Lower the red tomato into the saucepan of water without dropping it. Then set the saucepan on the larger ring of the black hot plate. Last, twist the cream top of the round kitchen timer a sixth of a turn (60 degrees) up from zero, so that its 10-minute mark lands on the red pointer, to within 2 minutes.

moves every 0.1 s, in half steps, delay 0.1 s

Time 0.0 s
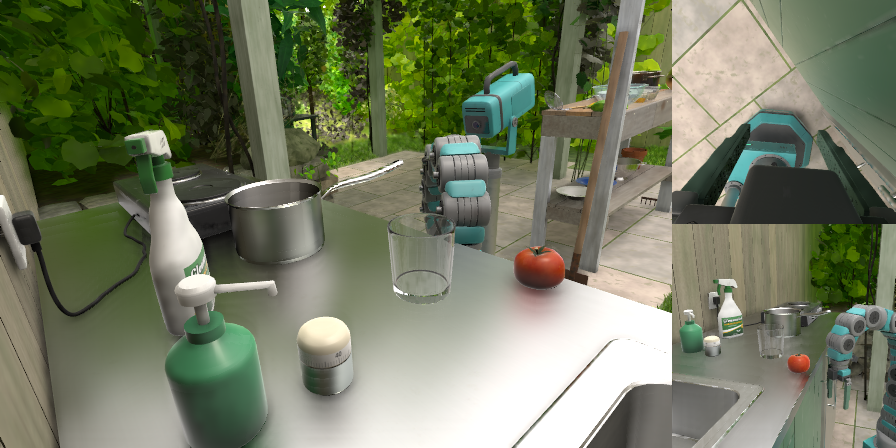C522 R559629427500600500400500508080e566556487

hold
R503492499498500499500
R507482500496498500500
R514464499490496501500
R523442497485494502500
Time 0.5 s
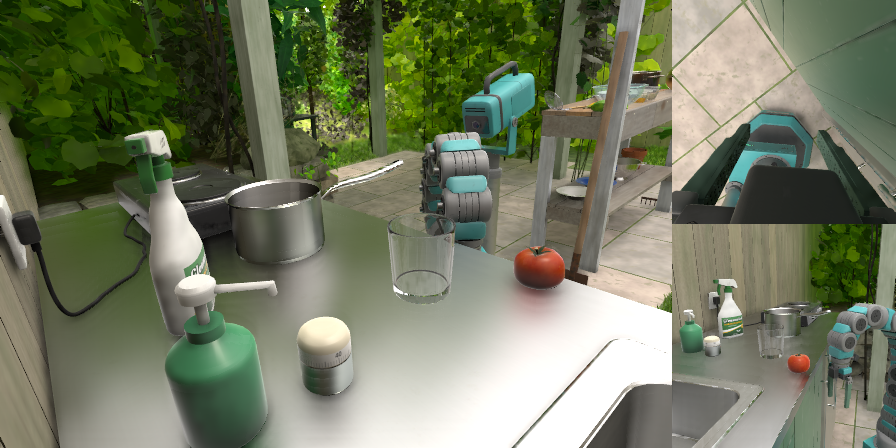C522 R561625427500600496400500506080e567555489

R531420495479488504500
R532408494475482503500
R527400491469474505500
R522394487467464508500
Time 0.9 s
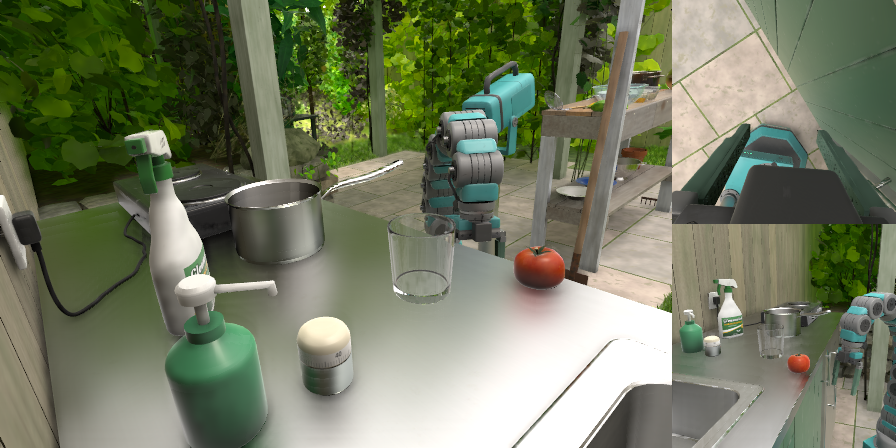C522 R568606425499597478400497493080e571551499

R518394485465460511500
R515392483465456516500
R514398481466452521500
R514402473467446527500
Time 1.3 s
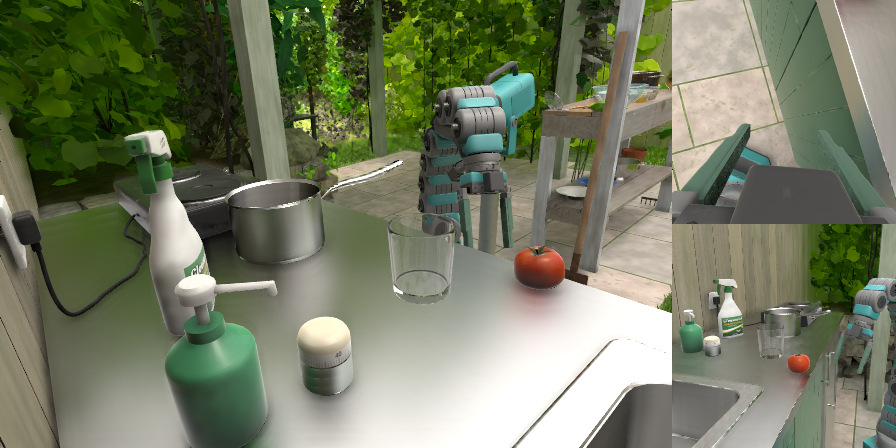C522 R571585423499590456407484468080e570549506

R510416469472440534500
R505432465478440540500
R503448464484440546500
R501462463487442548500
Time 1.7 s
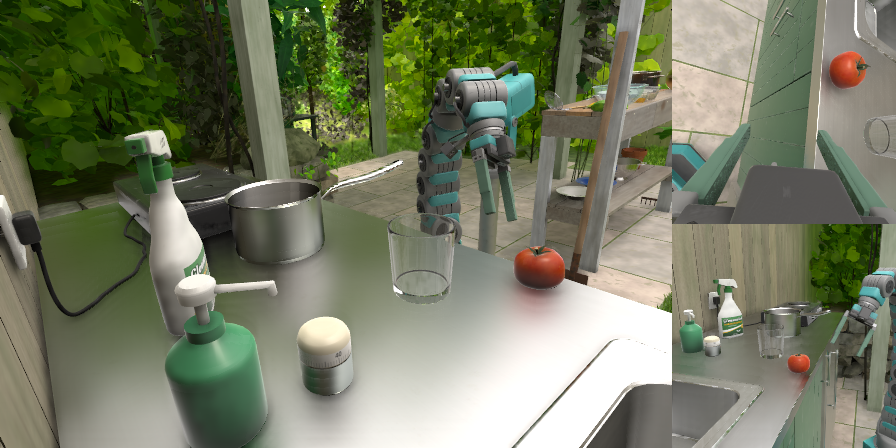C522 R574568416500580440436454439080e570547507

R497472463490444550500
R495478462494444552500
R498486461498444553500
R495490462498446553500
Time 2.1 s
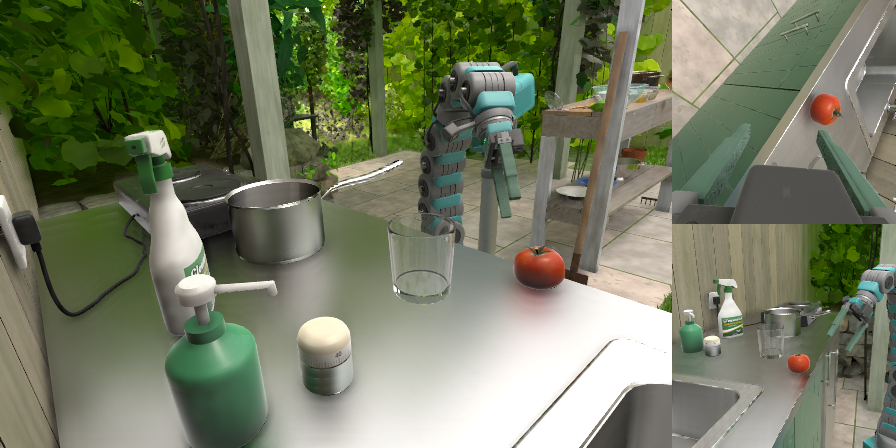C522 R574562408497576435489435425080e570547502

R495488462498446553500
R494486464500446554500
R494490464502446555500
R494492464502448555500
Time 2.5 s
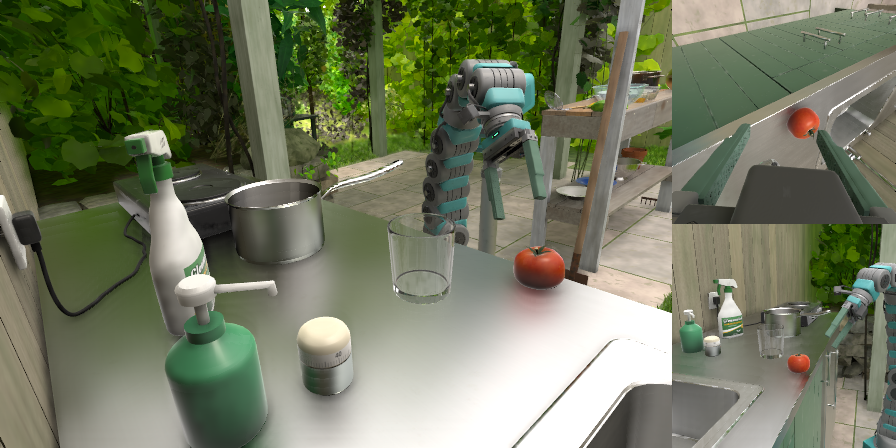C522 R573560400494574433544442432080e572547493

R497488463502448555500
R496486465502448555500
R495490466503454549500
R494492471503462542500
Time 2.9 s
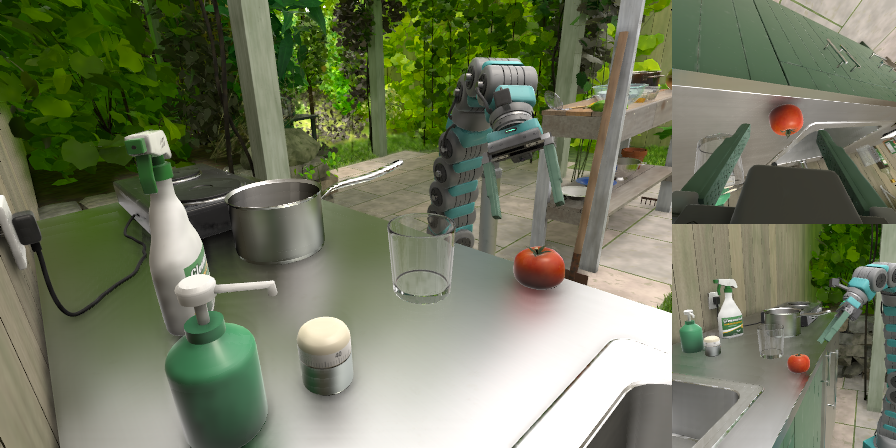C522 R573558392491572431585470457080e575548485

R496492479502472532500
R496494491501482522500
R498496496500490512500
hold
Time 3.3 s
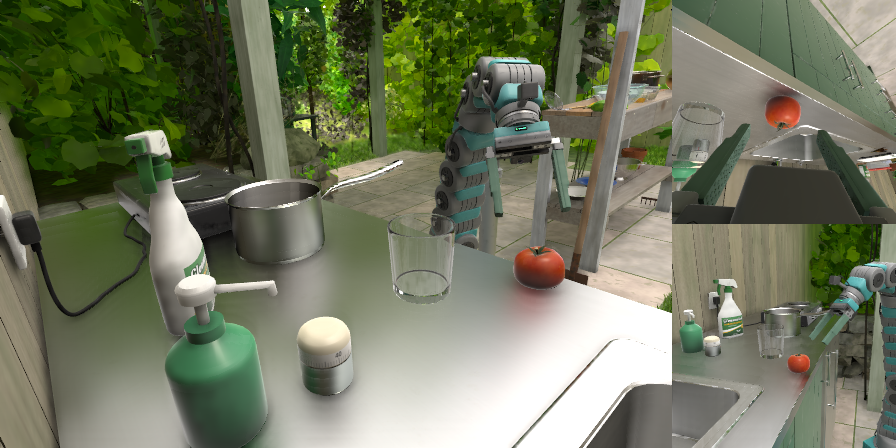C522 R573557388488571431596491474080e578549479

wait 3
R497498501
R496498502
R496498502
hold
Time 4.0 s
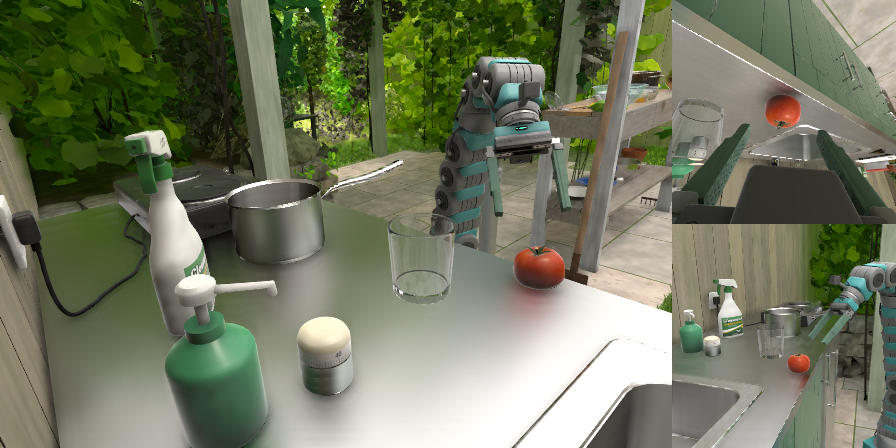C522 R573557388488571430596491475080e578549479

hold
R497506493
R495514485
R490528470501500498500
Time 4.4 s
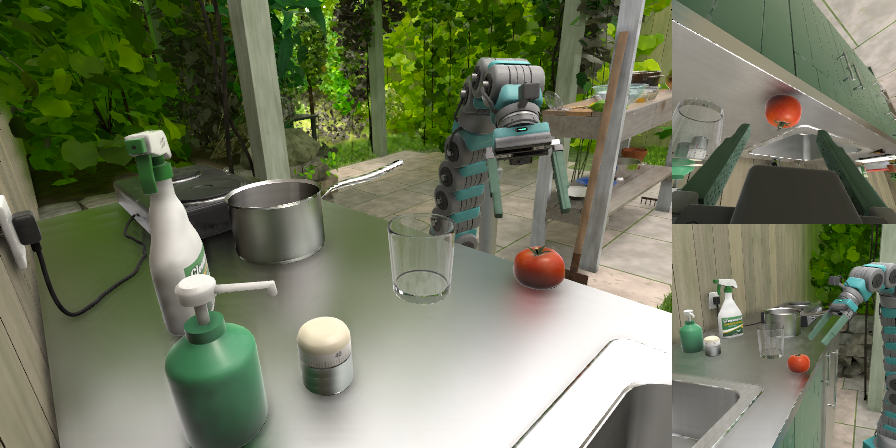C522 R572558387488571430596491475080e578549479

R487538459503500499500
R488542455
R489542456500500500500
R492540463
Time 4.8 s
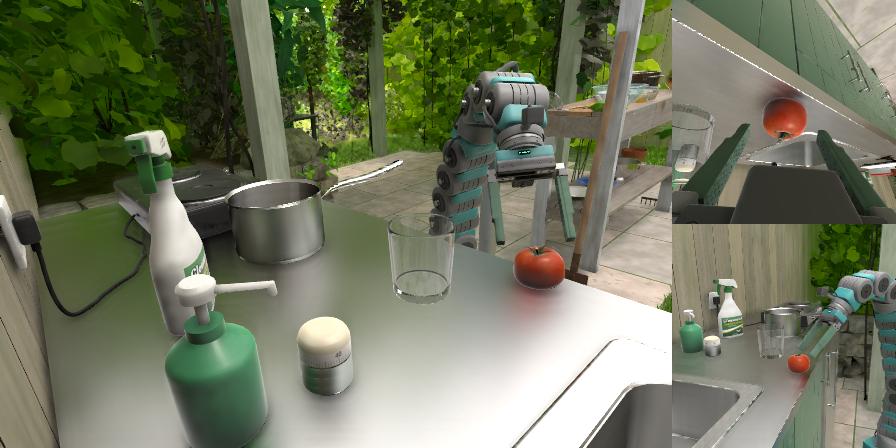C522 R570566378489572431596491474080e575551475

R494532468
R493524477
R493518484
R497508493
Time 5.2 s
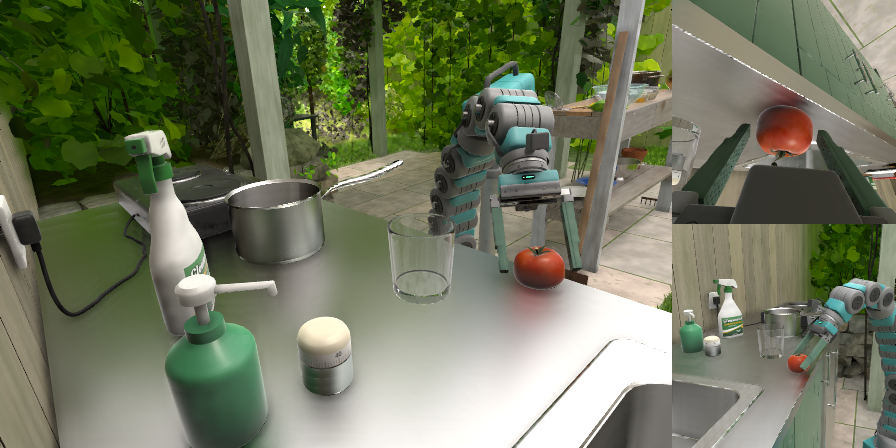C522 R569574370489572432596491474080e573553471

hold
hold
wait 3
R497498501500500500497
hold
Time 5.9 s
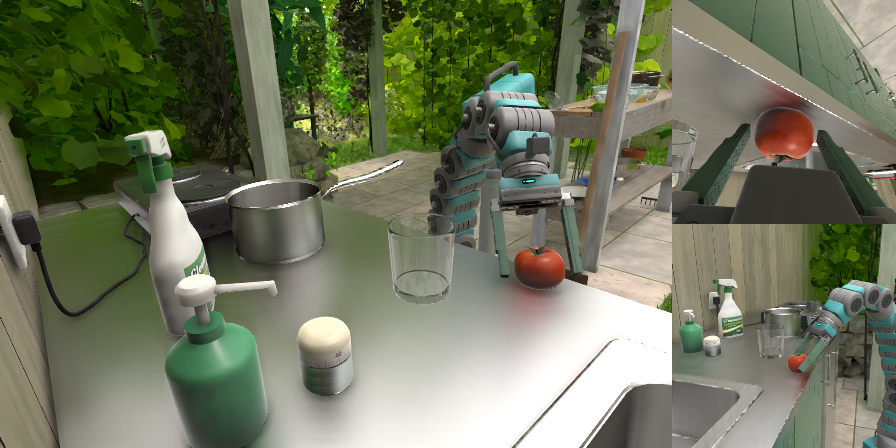C522 R569574370489572431596491474080e573553471

hold
R498498503500500500496
hold
R499498502501500498497
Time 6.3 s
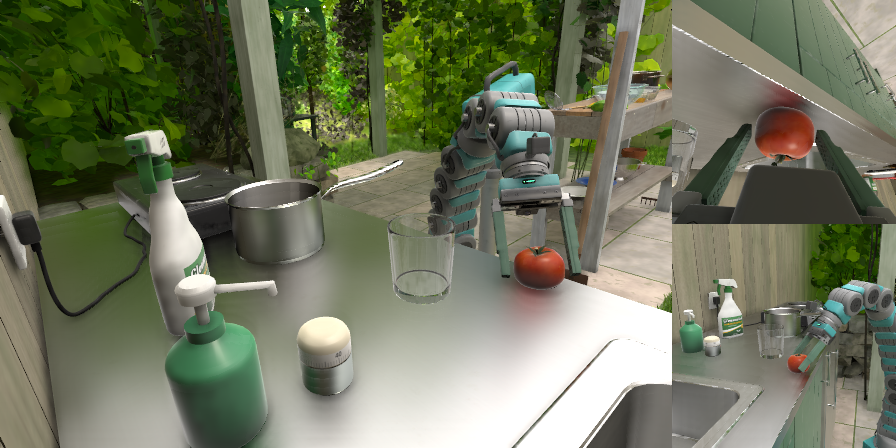C522 R569574370488572432596491474076e573553471

hold
R497500501498500499497
hold
R498498503500500500497
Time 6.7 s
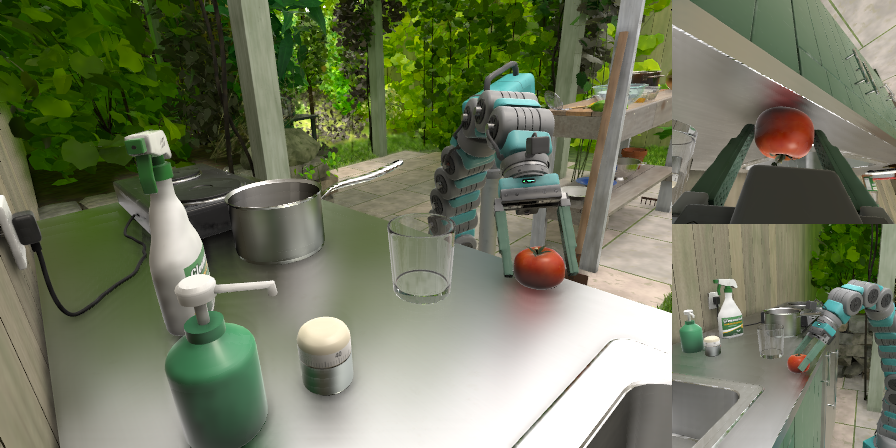C522 R569574370489572432596490474070e573553471

hold
R499498502500500500497
hold
R497498501500500500497
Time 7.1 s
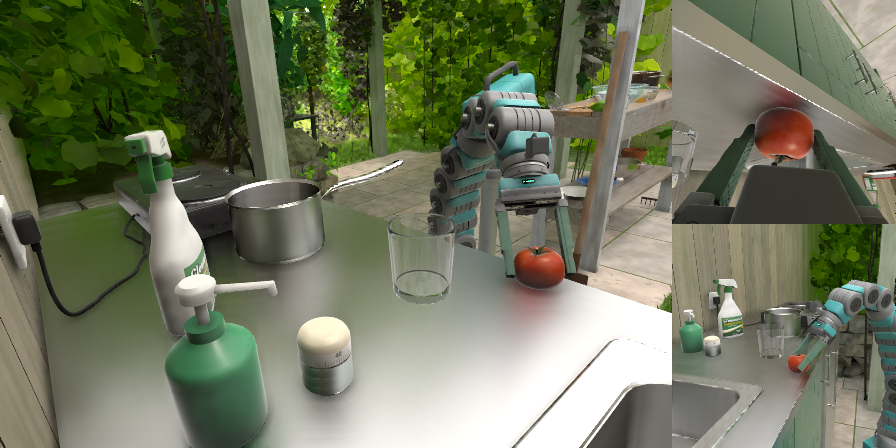C522 R569574370489572432596491474064e573553471

hold
hold
R498498503
hold
R498498503500500500497
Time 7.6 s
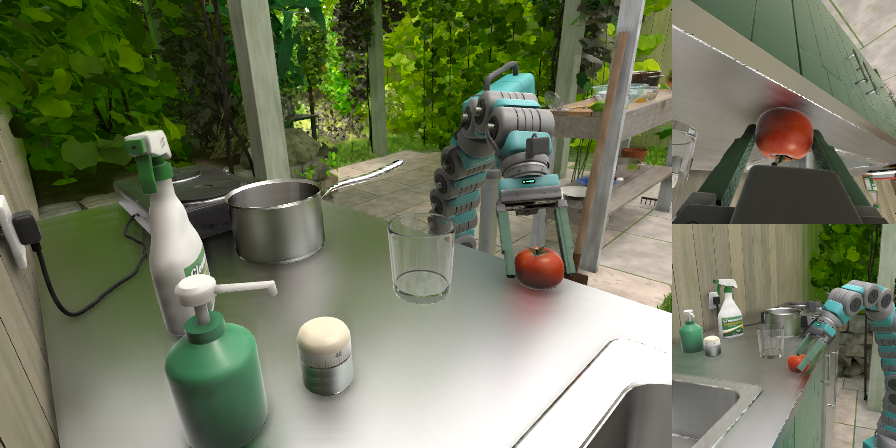C522 R569574370489572432596491474062e573553471

R499498502
hold
R499494502
R498482503e499484502
R499466502e498466503
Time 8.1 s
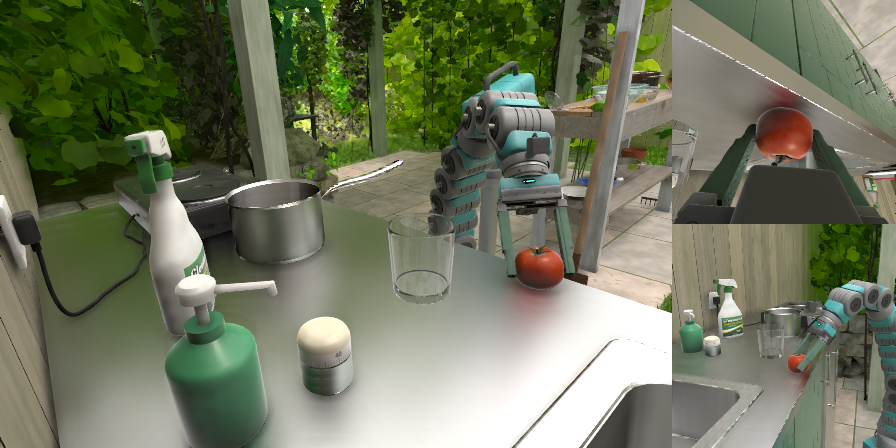C522 R569574370489572432596491474061e573553470

R497452501e500456500
R499444502e503456495
R498446503e503456495
R499452502e501458498
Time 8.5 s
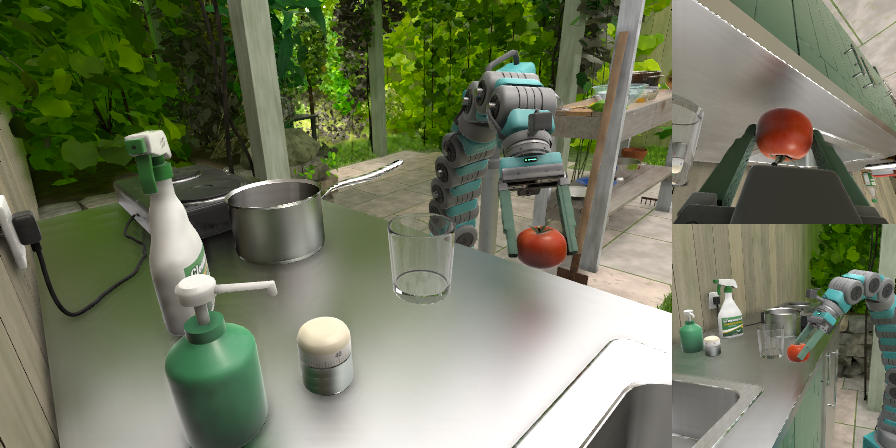C522 R569564370489572432596491474061e574545470

R496456502e500458500
R498458503e499458502
R498466503e498458508
R499480502e496470510
